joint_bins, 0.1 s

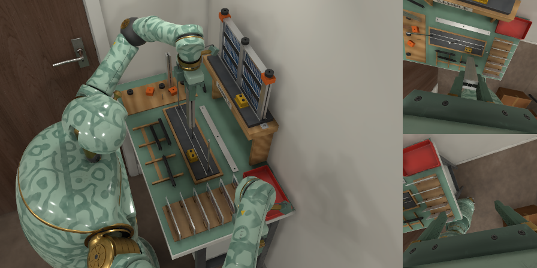R joints 140 54 -112 114 -102 111 -161, 438 -257 267, 1 0 -100, 0 -100 0, 110. L joints 133 40 -82 101 -117 146 14, 417 181 387, -1 1 -100, 5 -100 -1, 26. Torso joints 263. Base. Camera 176 -625 1259, 20 58 -79, 95 -32 1

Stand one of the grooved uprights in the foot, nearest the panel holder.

128 128 128 128 128 128 128 255 125 116 127 117 127 124 130 41 128 128 128 128
